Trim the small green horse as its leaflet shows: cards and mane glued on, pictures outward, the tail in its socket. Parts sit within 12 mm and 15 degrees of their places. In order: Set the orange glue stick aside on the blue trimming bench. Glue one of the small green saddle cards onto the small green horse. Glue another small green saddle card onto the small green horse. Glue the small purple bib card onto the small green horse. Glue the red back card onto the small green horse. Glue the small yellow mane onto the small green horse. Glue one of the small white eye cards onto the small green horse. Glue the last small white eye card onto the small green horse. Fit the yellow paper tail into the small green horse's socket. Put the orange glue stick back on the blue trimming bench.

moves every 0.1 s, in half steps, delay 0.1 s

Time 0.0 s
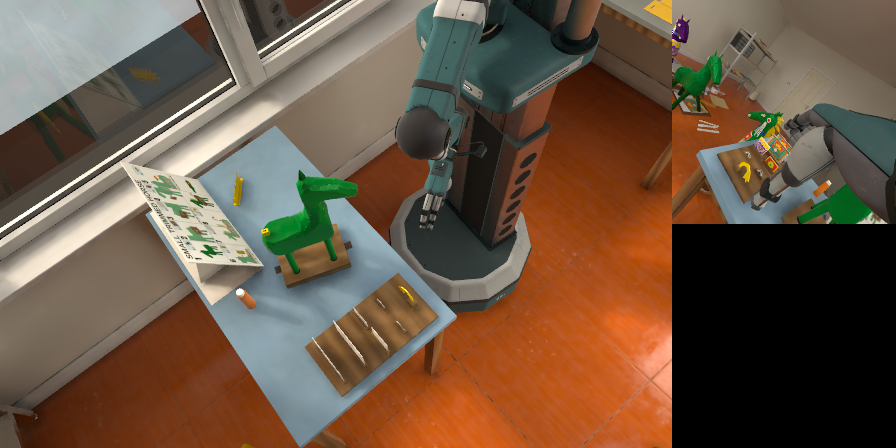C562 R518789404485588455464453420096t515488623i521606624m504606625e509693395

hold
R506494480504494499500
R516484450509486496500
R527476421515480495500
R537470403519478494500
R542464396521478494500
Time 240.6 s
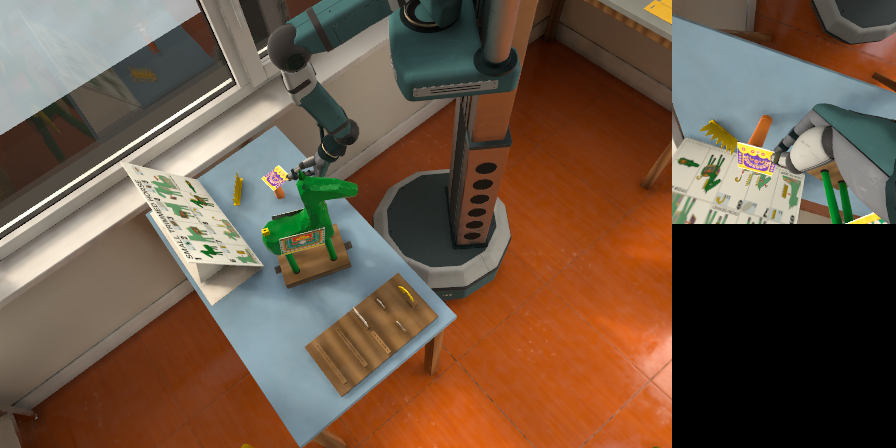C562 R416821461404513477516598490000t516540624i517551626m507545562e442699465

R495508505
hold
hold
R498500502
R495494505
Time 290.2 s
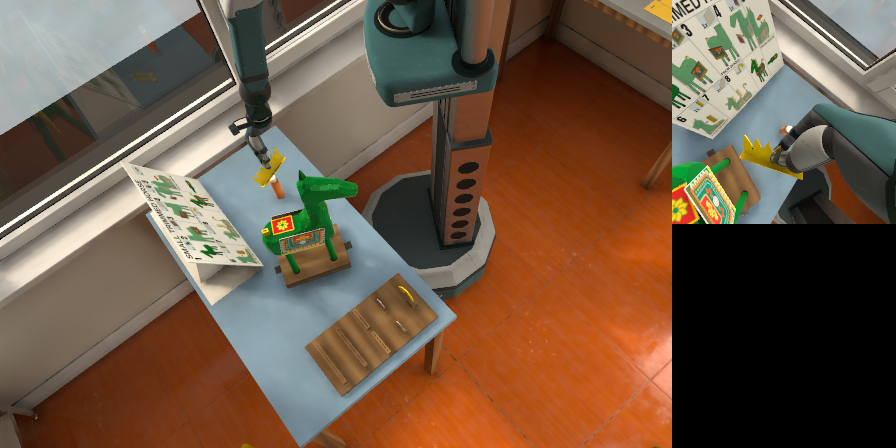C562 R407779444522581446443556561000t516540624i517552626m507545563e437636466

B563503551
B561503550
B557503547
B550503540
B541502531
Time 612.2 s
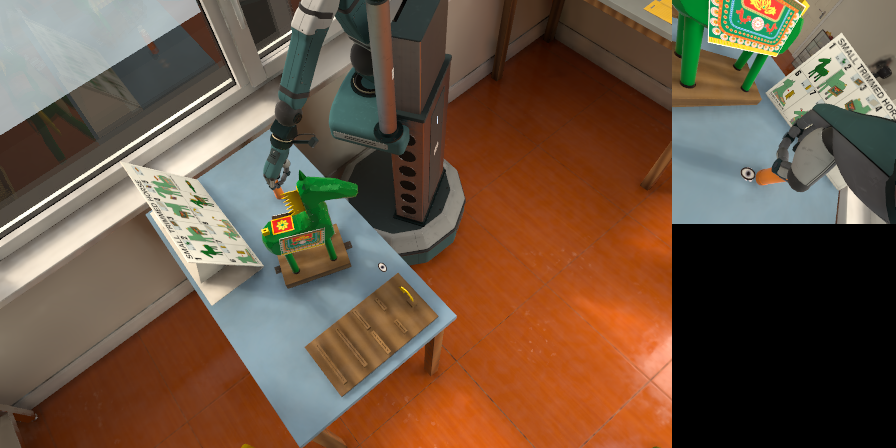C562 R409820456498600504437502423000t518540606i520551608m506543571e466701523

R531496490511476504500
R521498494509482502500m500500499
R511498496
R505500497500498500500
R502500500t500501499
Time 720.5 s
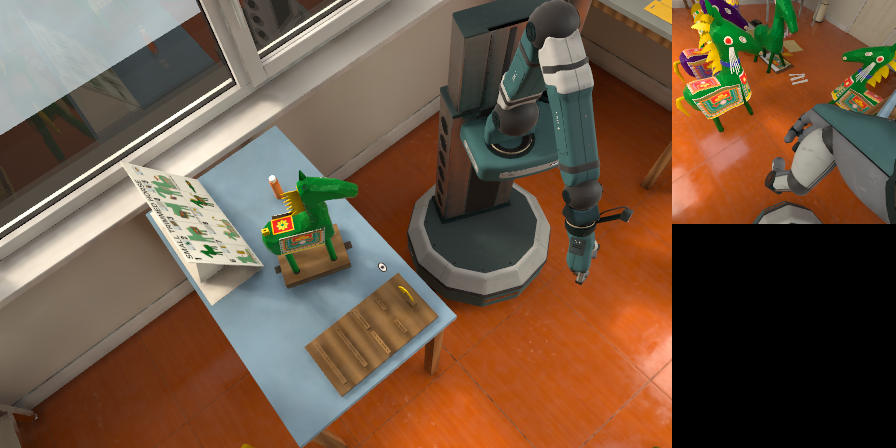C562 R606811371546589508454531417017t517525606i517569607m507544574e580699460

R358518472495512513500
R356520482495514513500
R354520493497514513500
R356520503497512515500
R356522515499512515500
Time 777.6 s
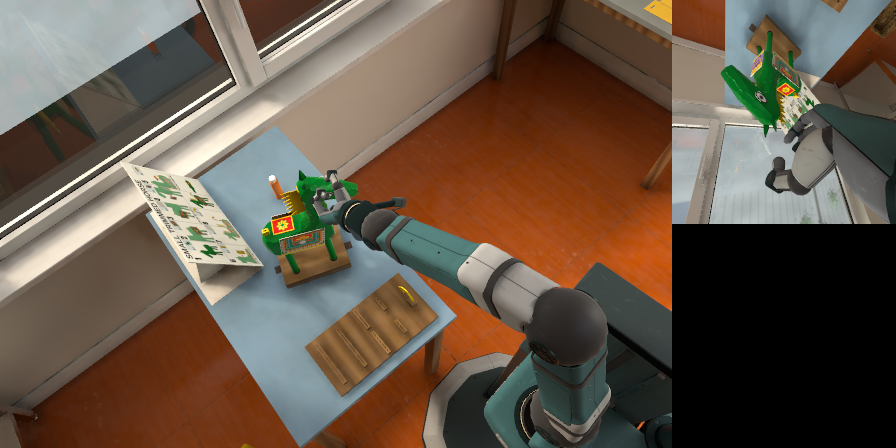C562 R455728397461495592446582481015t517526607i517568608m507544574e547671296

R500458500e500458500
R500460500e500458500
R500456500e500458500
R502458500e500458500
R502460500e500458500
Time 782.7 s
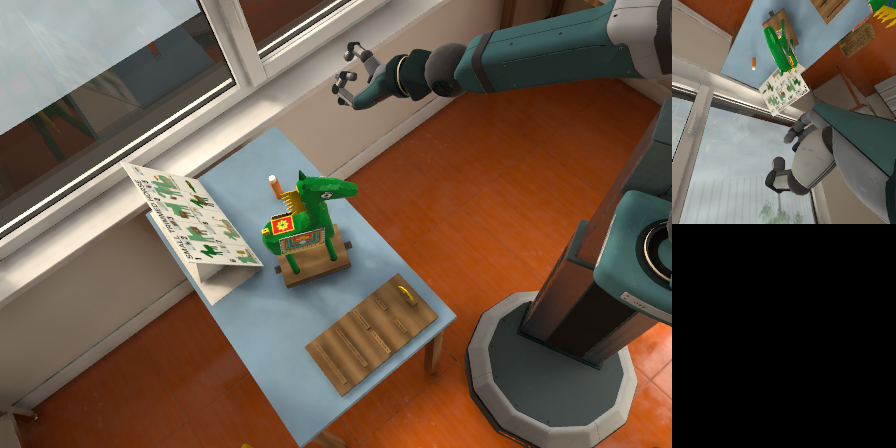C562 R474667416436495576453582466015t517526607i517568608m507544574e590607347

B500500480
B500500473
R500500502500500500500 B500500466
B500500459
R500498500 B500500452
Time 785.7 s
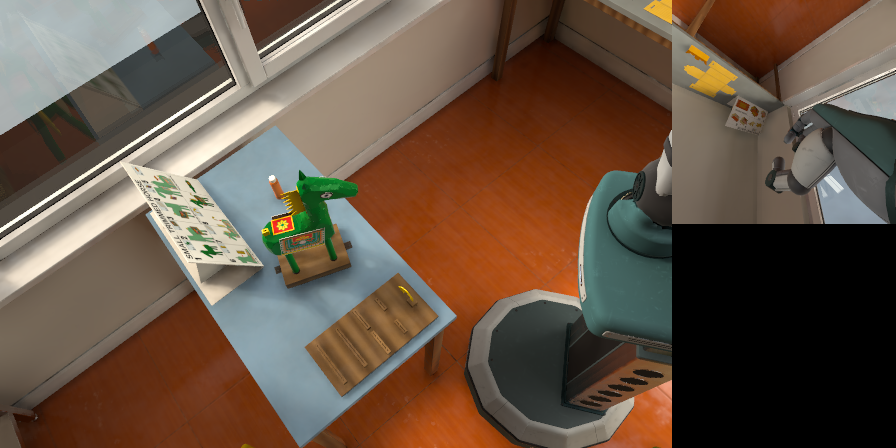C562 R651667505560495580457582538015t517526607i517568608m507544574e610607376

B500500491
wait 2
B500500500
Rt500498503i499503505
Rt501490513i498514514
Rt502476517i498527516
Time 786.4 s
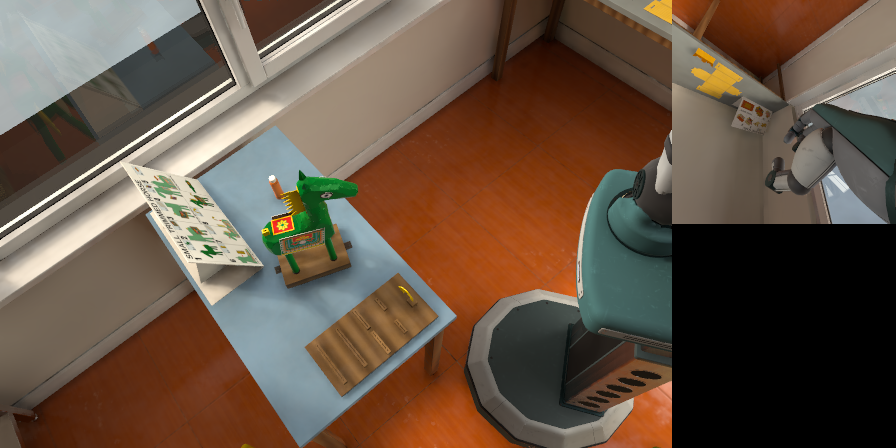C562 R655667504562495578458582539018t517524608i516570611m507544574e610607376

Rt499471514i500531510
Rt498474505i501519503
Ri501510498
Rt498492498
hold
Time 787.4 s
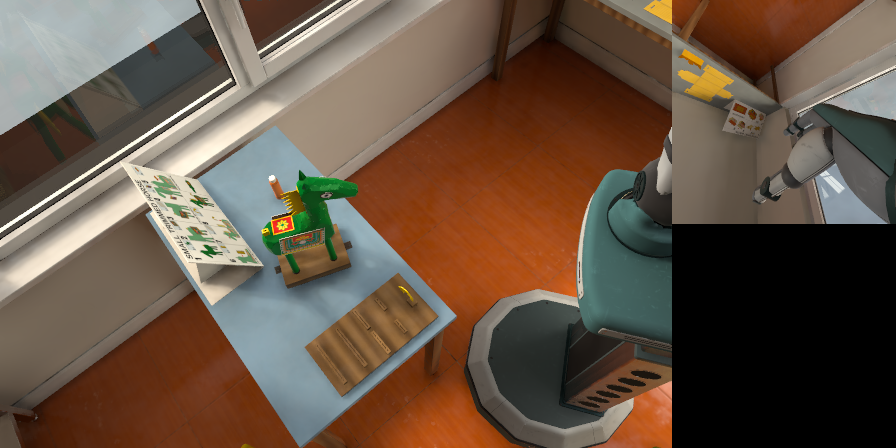C562 R646674507559498581453580536058t516495624i515593627m507544574e610607379

R392578520497486513500t500511500i500492499
R391576514497488515500t499512500i499488500
R387576509495488515500t500512500i500489500
R384578503495486513500t500511500i500488500
R385576497495486513500t500510500i500488500
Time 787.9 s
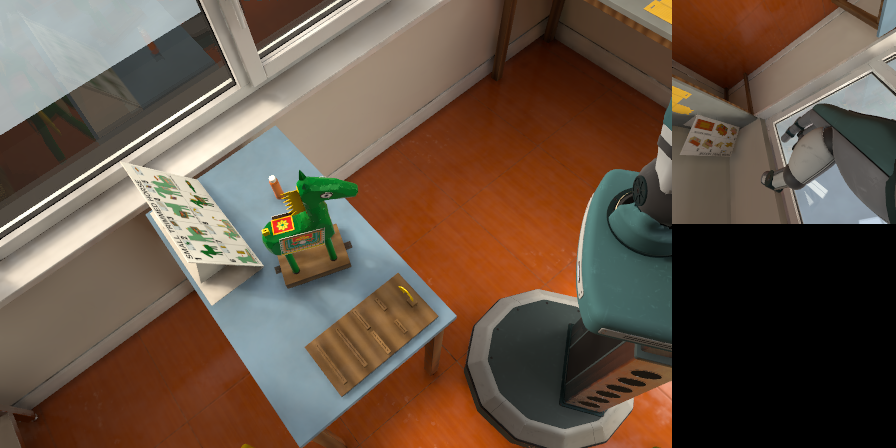C562 R621693512551507586440575529036t515511624i515580626m507544574e606611390

R384576491495486513500t500509500i500488500
R384574483495486513500t500509500i500494500
R385574476495488513500
R386572472495488513500t501506499i501491498
R387572466492486512500t500503500i500497500
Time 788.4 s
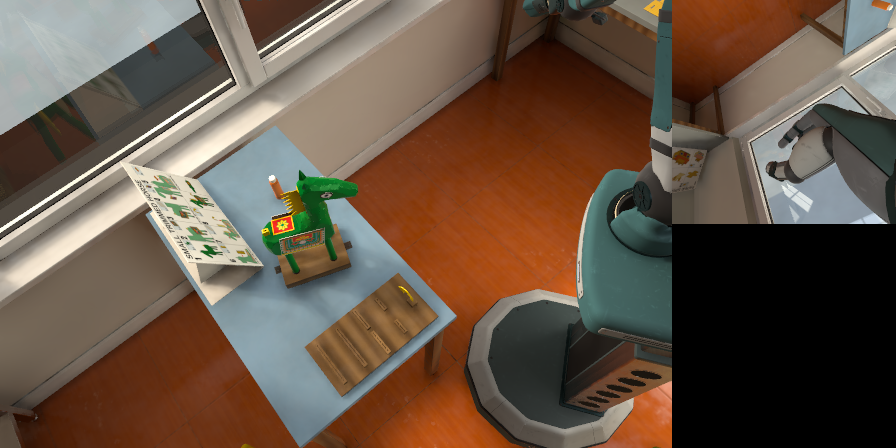C562 R587716508537518591427567517015t515526625i515567626m507544574e597617400

R390572459492486512500t500507498i501492498
R392572453492488512500t501515496i502487496m500500497
R393570446492488512500t500502500i500499500m500499500
R396568442492488512500t500504499i500498499m500499499
R399568435492488512500t499492503i498510503m499500502
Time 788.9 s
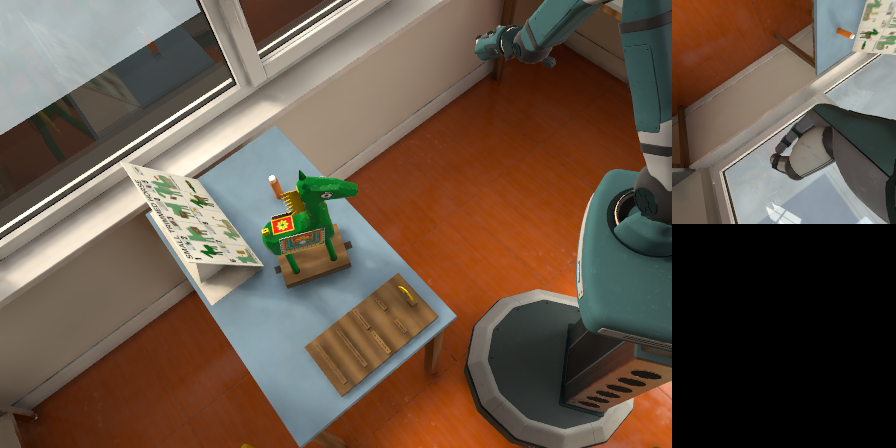C562 R561734498526527593420559505000t516537622i517554623m507544572e585625406

R400568431490488512500
R405566425490488512500i499507502
R408566421490488512500t500498500
R413564416490486510500
R417564411490486510500
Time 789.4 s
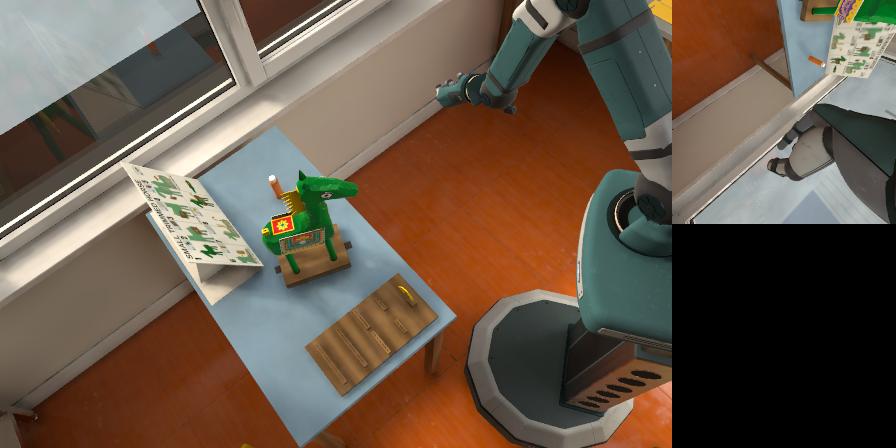C562 R533755477510538592413549489009t515529625i515563626m506544574e569634409

R422562406490488512500
R427562403488488513500
R430562398488486511500
R436560395488486511500
R441558392488486511500
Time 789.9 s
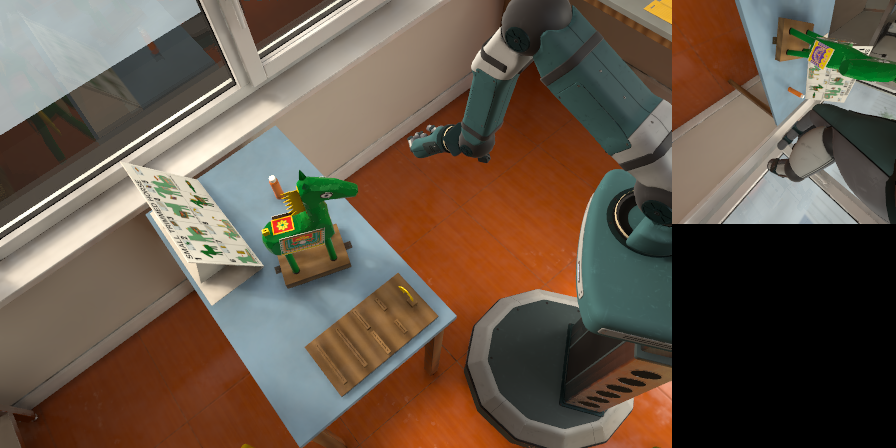C562 R513773452495548588411538475009t515529624i515564626m506544574e552645405

R446558386488486511500
R452558385486486511500
R458556382486486511500
R465554379486486511500
R471554377484486511500
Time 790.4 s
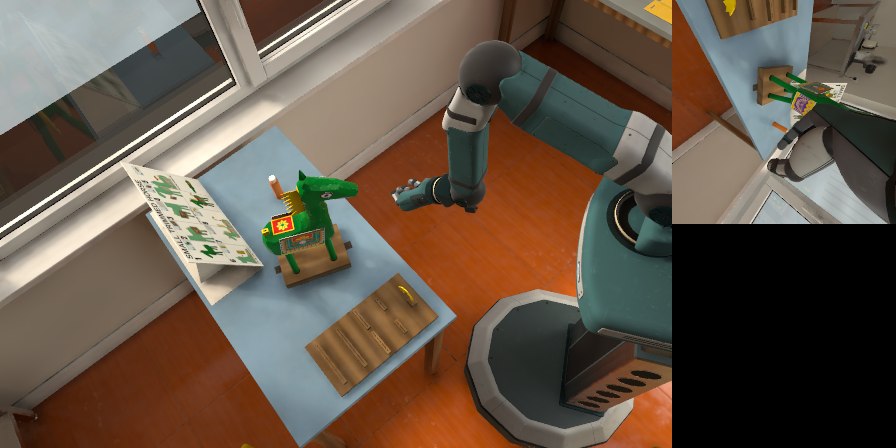C562 R500789421480557580412525460010t515529624i515564626m506544574e536659395

R475554377484486513500
R481552377484486513500
R488548382484486511500
R493542393486486509500
R497532413487488509500
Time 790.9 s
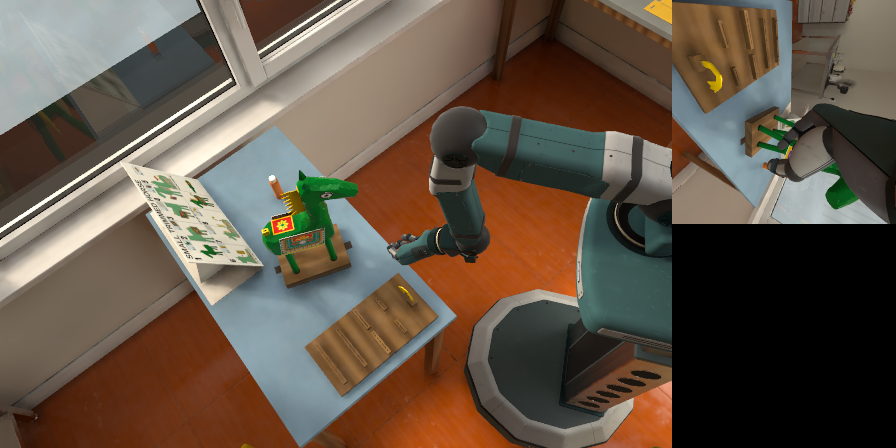C562 R495802392465564569415510448010t515529624i515564626m506544574e523675377

R499524435489492506500
R498514462
R499504486498498502500
R499500496
hold
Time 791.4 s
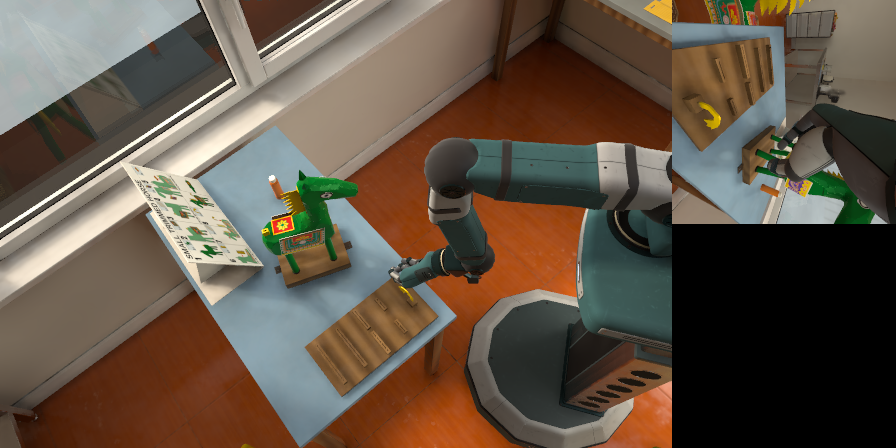C562 R494808378457566561419502442010t515529624i515564626m506544574e520683368

hold
hold
R499524494498500498500
R500548488
R501558485498498498500
R502558487498498498500
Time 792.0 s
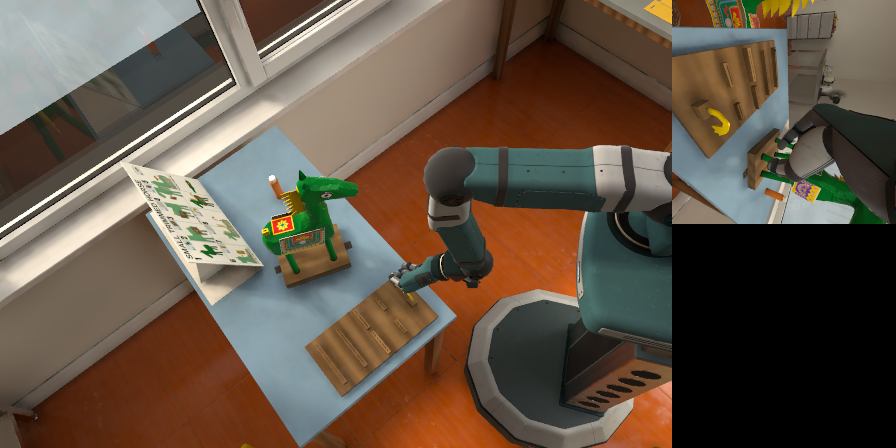C562 R494815376457567560419501441010t515529624i515564626m506544574e520688367

R502552491
R503540493
R501522496498500500500
hold
hold
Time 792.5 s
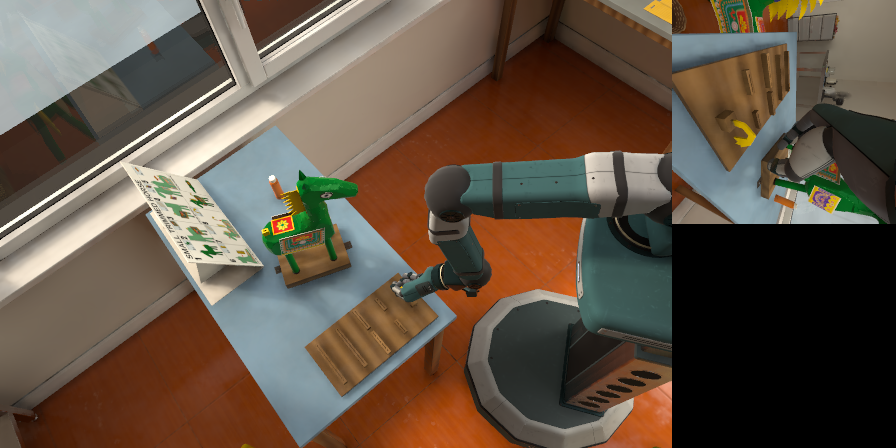C562 R494825374457568559419501441010t515529624i515564626m506544574e520699365

hold
R508516490500498500500
R516532480498496500500
R515536483
R508532488
R505526493
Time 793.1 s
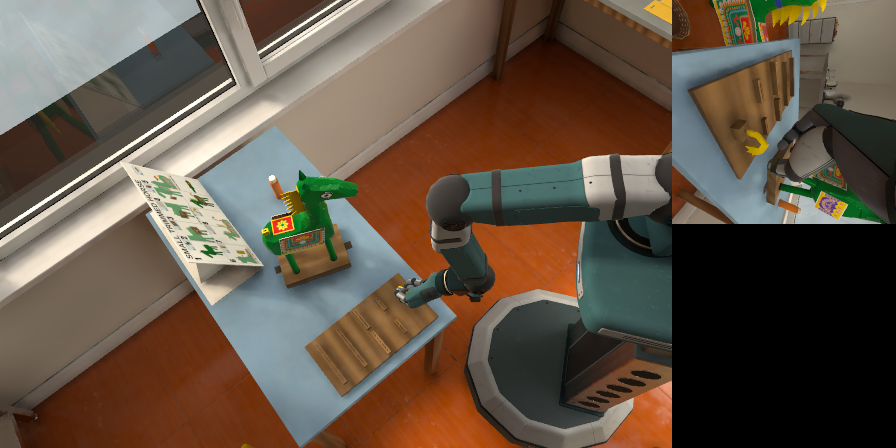C562 R496830371456569558420500440010t515529624i515564626m506544574e521705363

R503520495
R502510498500500500500
hold
R500500500
hold
Rt500505500i500495500
hold
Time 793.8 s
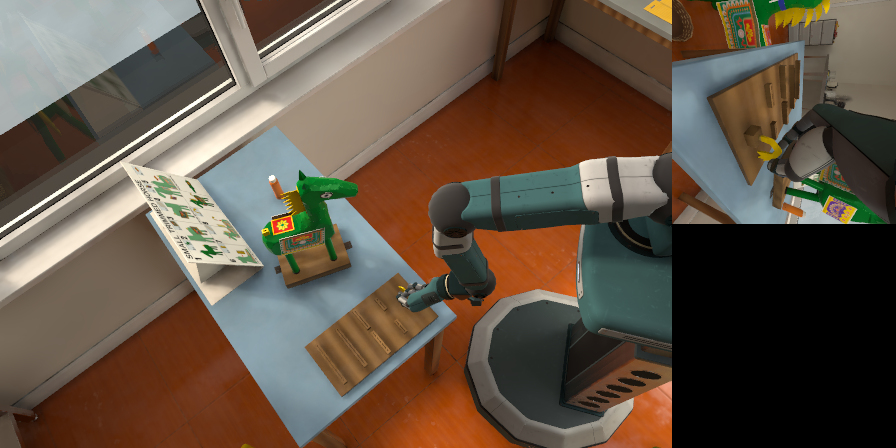C562 R497835371456569557421500439010t515529624i515564626m506544574e522709362

Rt500505500i501494500
Rt500504500i501494500
Rt500504500i501494500
Rt500504500i501494500
Rt499504500i500495499
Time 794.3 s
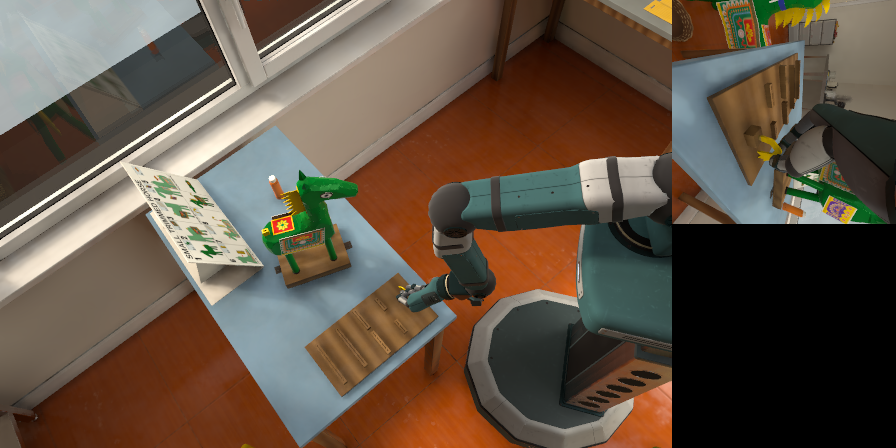C562 R497835371456569557421500439000t515536624i516556626m506544574e522709362

Rt500504500
Rt500502499i500496499
Rt500506498i501492498m501500498
Rt501509496i502488495m501500497
Rt501510496m500500497
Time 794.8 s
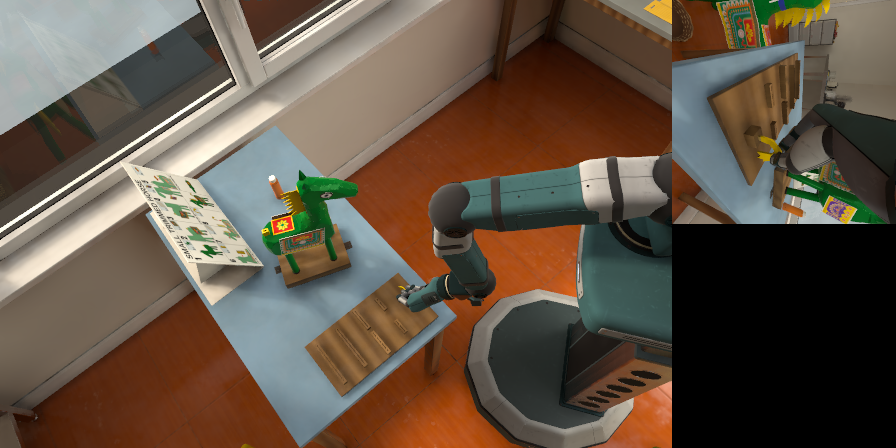C562 R497835371456569557421500439000t515538624i516553626m506544574e522709362

Rt501511496i502489496m500500497
Rm500500497
Rm500500497
Rm500500497
hold
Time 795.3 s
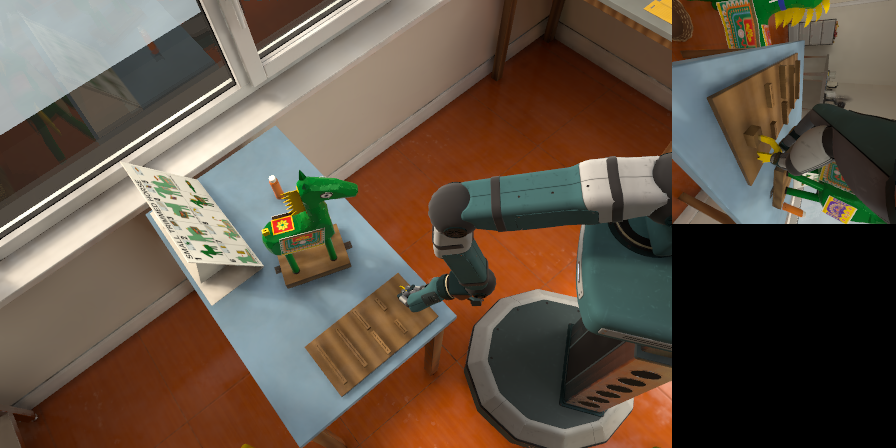C562 R497835371456569557421500439000t515539624i517552626m506544569e522709362

R500498500m500500497
R500484500
R500466500m500500497
R500446500
R500438500
R500458502m500501499
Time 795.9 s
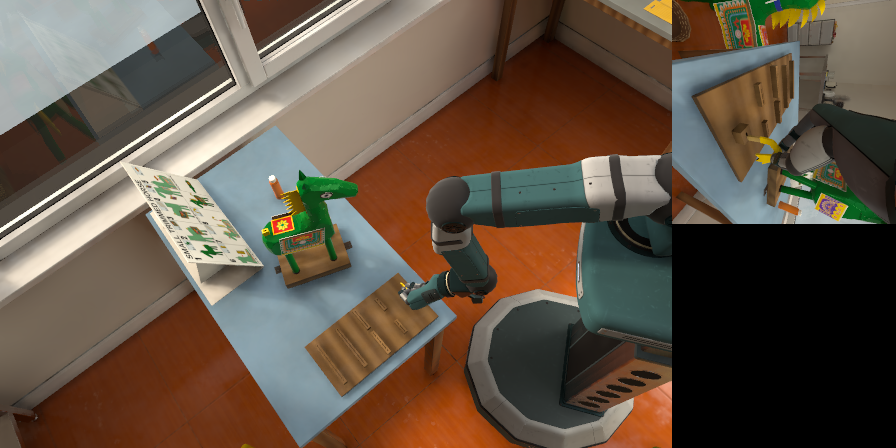C562 R497828370456569557421500439000t515539624i517552626m506544564e520703362

R500486502
hold
hold
R495490476500494498500
R492476449499488496500
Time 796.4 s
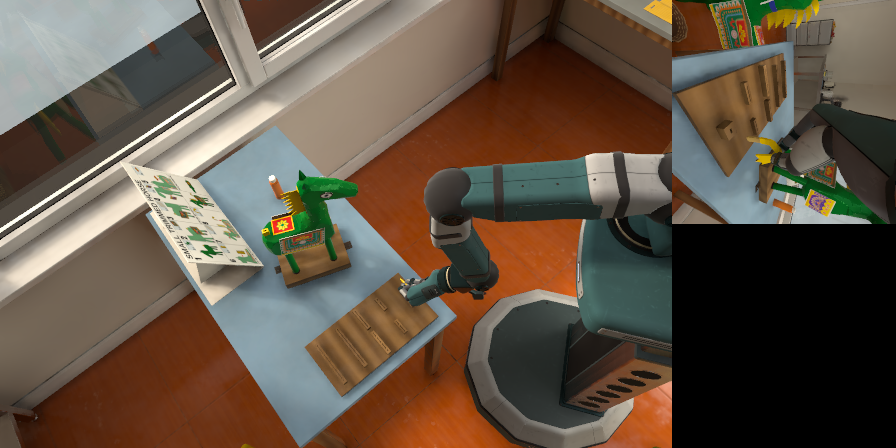C562 R497823370456569557421500439000t515539624i517552626m506545563e520697363

R491468426499482496500
R494462411497478495500
R498456402497476495500
R504454399499474494500
R512456398499474494500
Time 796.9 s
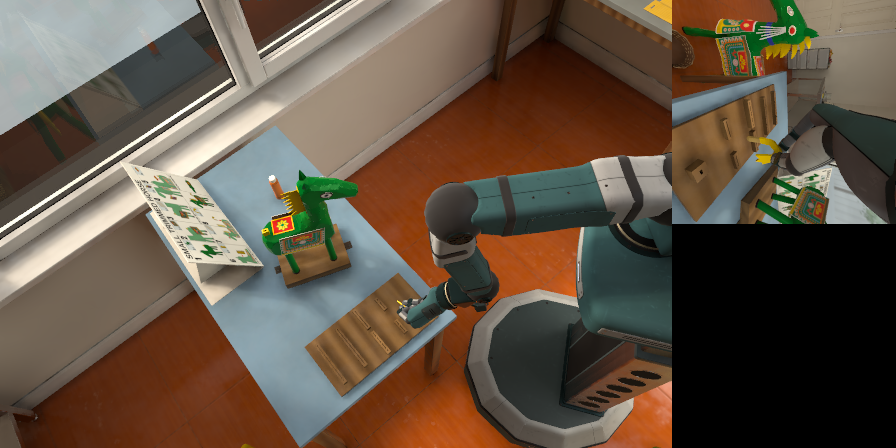C562 R495813350450572548433502426000t515539624i517551626m506545563e519686347

R520456396499474494500
R528456398499474494500
R535456403499474494500
R536460415499478494500
R533468432499482496500
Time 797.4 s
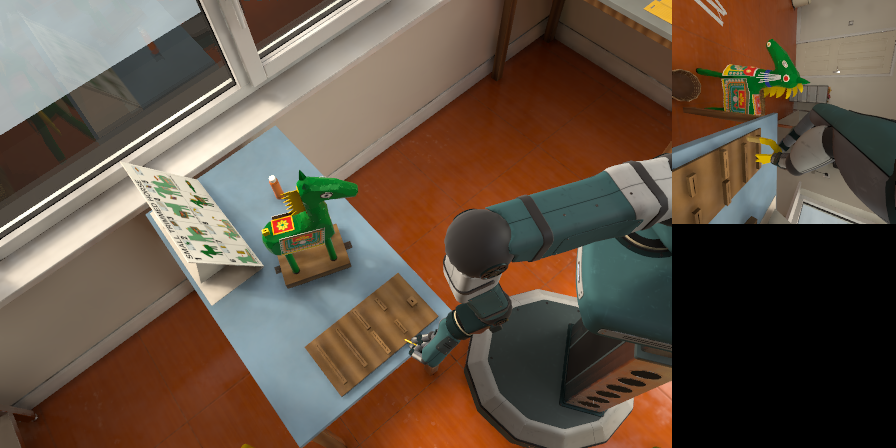C562 R501801323444575534453505412000t515539624i517551626m506545563e525671326

R520482459499490496500
R507494484500496498500
hold
hold
B500500498
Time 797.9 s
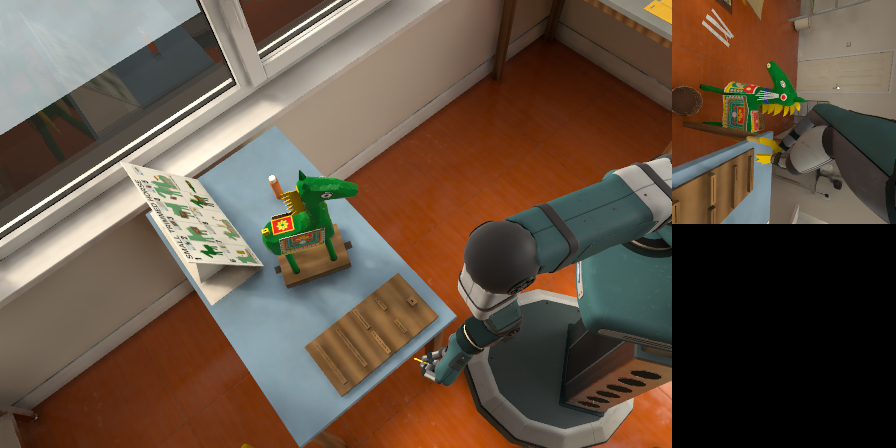C562 R505797313443577529461506408000t515539624i517551626m506545563e529665319

B500500492
B500500483
B500500474
R500500502 B500500466
R500500502 B500500459
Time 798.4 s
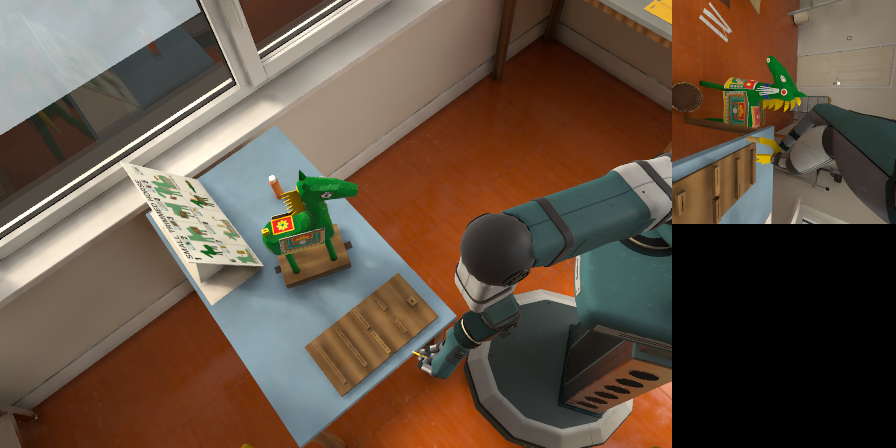C562 R504797317444577531458506410000t515539624i517551626m506545563e528665323

B500500451
Rt503510497 B500500444
B500500438
R500500502 B500500433
B500500428
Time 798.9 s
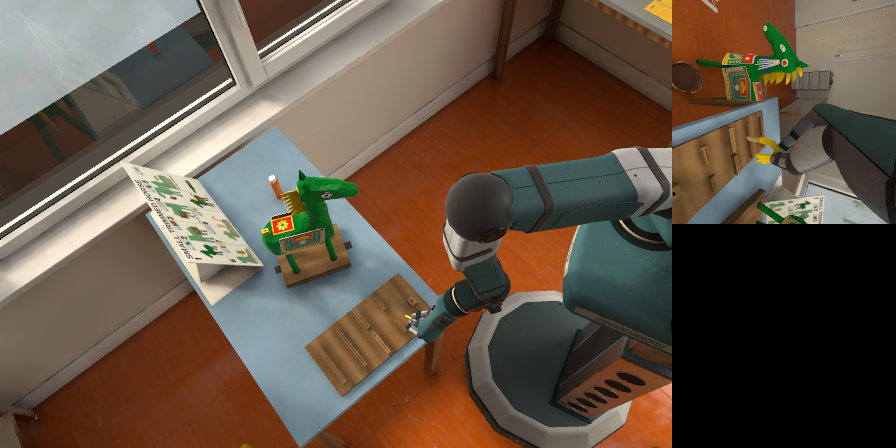C562 R500797341451577542440506420000t516539624i517551626m506545563e525665341

B500500425
B500500422
B500500419
B500500418
B500500419
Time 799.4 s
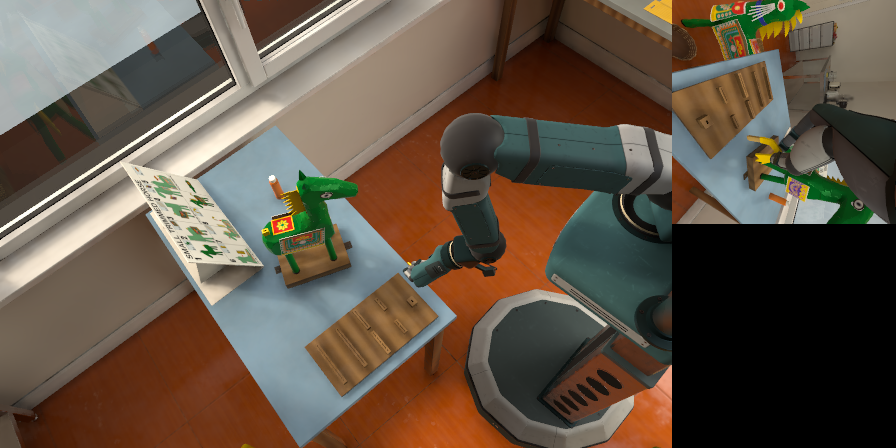C562 R503797376466577554419506441000t516539624i517551626m506545563e527665368

B500500420
B500500421
B500500424
B500500428
B500500433
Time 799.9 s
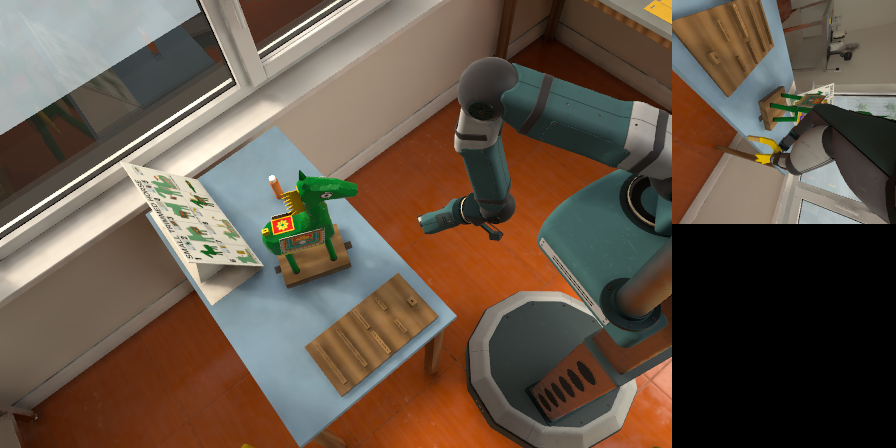C562 R516797409483577562405506468000t516539624i517551626m506545563e537665395

B500500438
B500500444
B500500450
B500500458
B500500466
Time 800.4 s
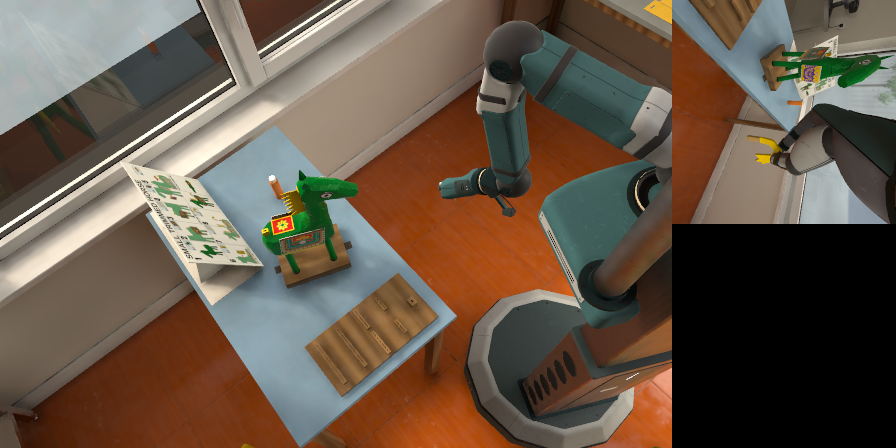C562 R533797431498577564401506490000t516539624i517551626m506545563e549665412

B500500474
R500500500 B500500482
R498500498 B500500491
B502500500
B509500507
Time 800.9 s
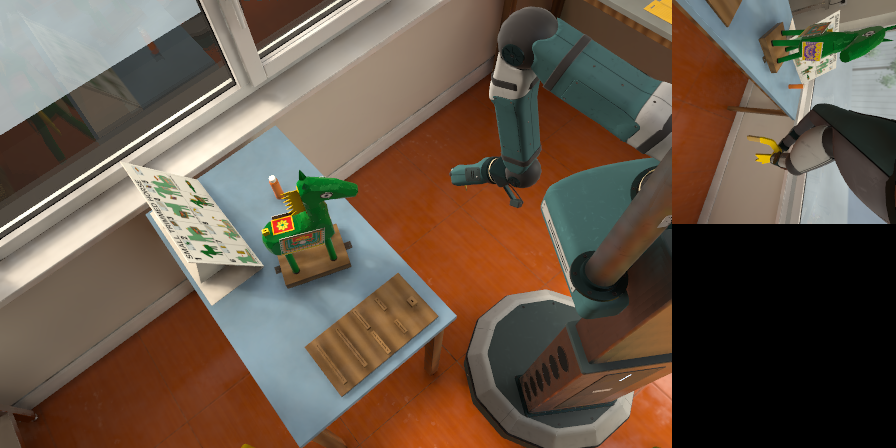C562 R540797438504577564400505499000t516539624i517551626m506545563e555666418

B518500514
B527500520
B535501526
B543501532
B549502535
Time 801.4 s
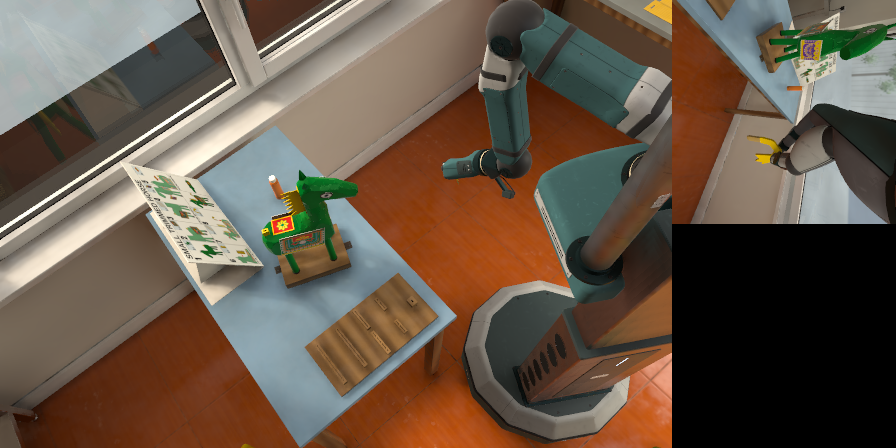C562 R533797445500577564400505493000t516539624i517551626m506545563e550666426

B555502539
R500500500 B560502542
B564503545
R498500500 B567503549
B569503548
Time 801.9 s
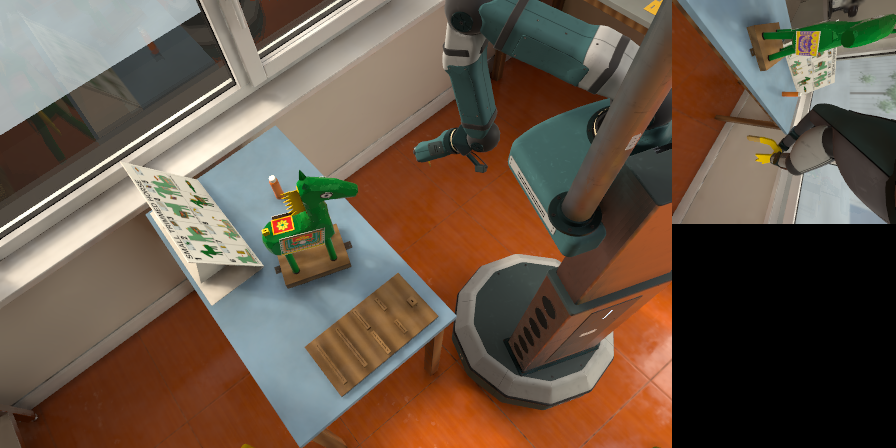C562 R516797459491577564402505480000t516539624i517551626m506545563e533665444

B569503549
B569503549
B566503547
B563503545
B559503541
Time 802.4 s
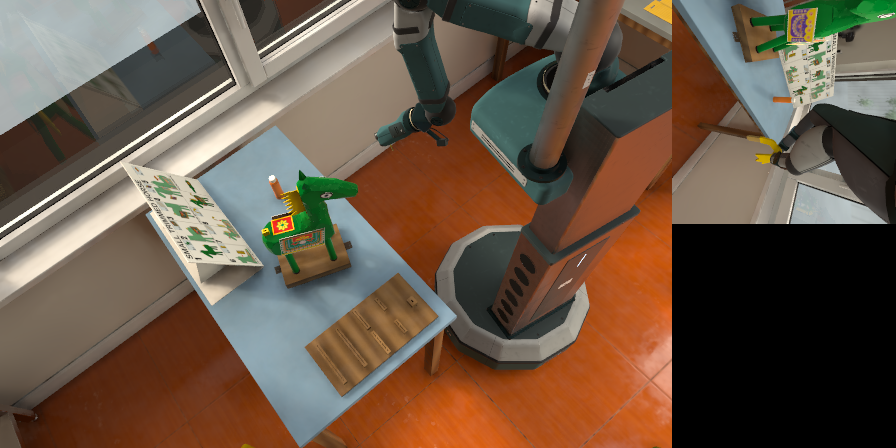C562 R487797476478577560409505460000t516539624i517551626m506545563e509665463

B554502537
B547502532
B540501528
B533501522
B524501517
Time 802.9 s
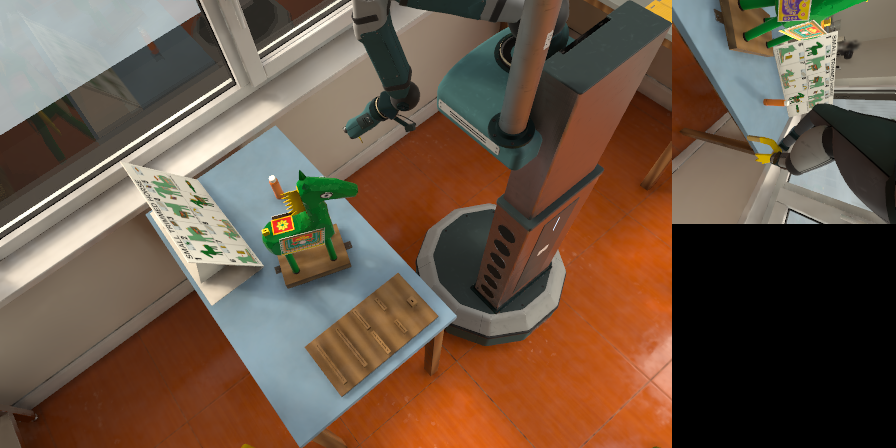C562 R465797484470577557415506448000t516539624i517551626m506545563e489665474

R502498502 B515501511
B507501504
B505501504
B511501508
B520501514
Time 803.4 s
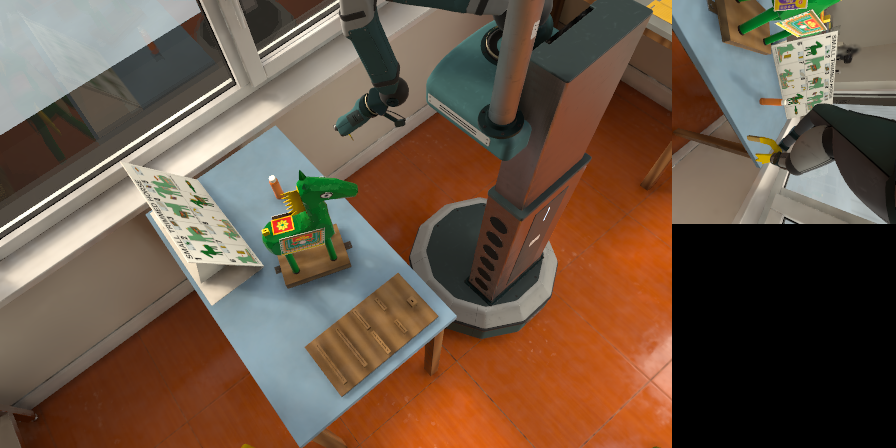C562 R459797486468577556417506445000t516539624i517551626m506545563e483665478

B529501517
R498502502 B538501521
B546501525
R498502500 B552502530
B557502535
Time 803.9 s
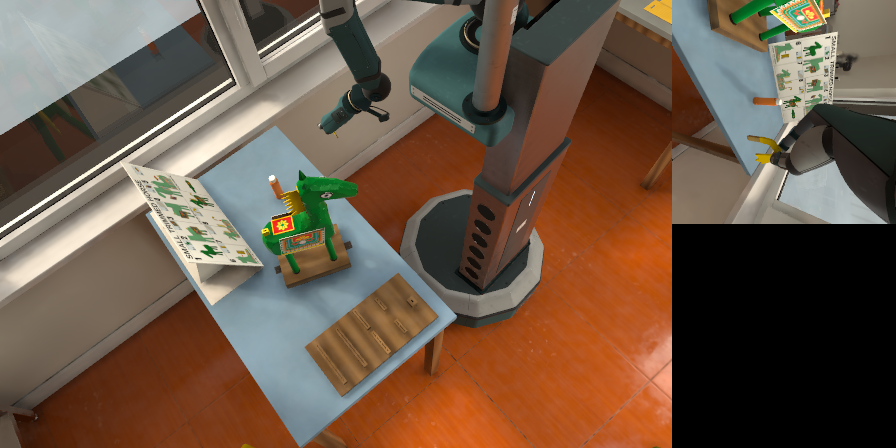C562 R445797490463577553422505438000t516539624i517551626m506545563e469665483

R500500498 B562502537
B565503540
R498500500 B567503542
B569503542
B569503542
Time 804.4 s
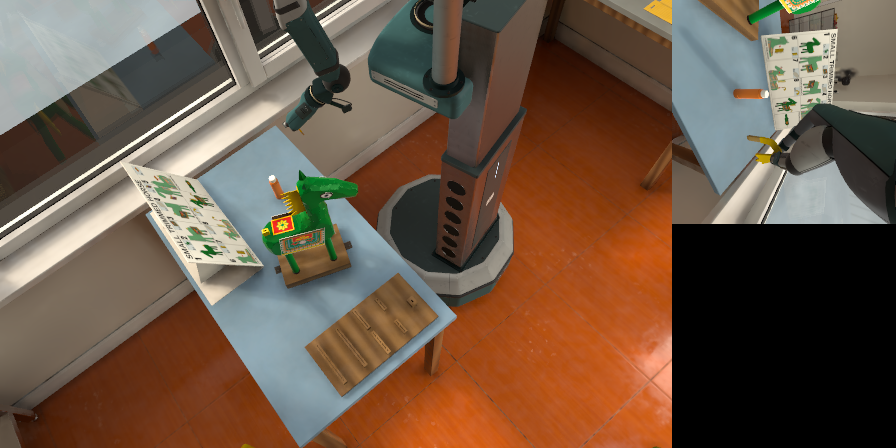C562 R418797494456577547432505427000t516539624i517551626m506545563e442665491

B567503541
B565502539
B561502536
B556502534
B550502531
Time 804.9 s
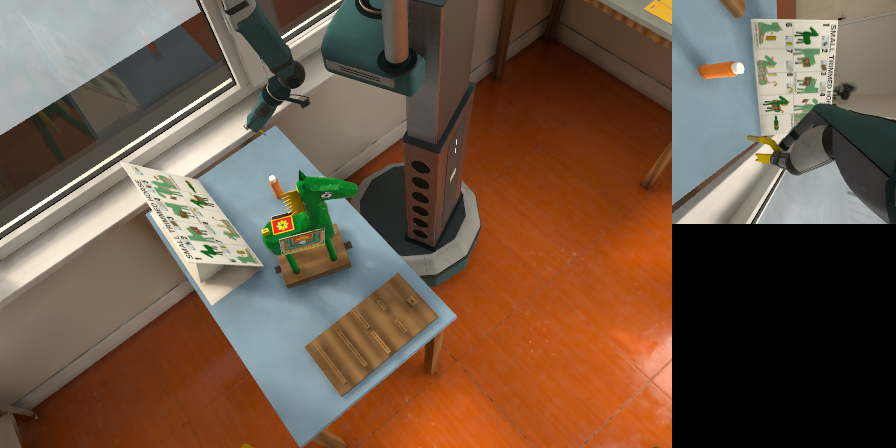C562 R387797495449577539445505417000t516539624i517551626m506545563e413665496

B543501526
B536501520
B528501516
R502498502 B519500511
Rt501511497 B509500504
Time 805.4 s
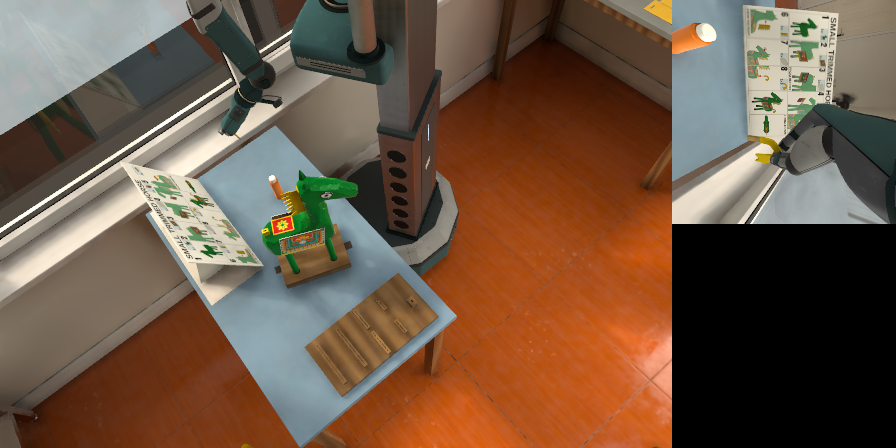C562 R369797493446577534453505412000t516539624i517551626m506545563e394665496

hold
R502500500
hold
hold
hold
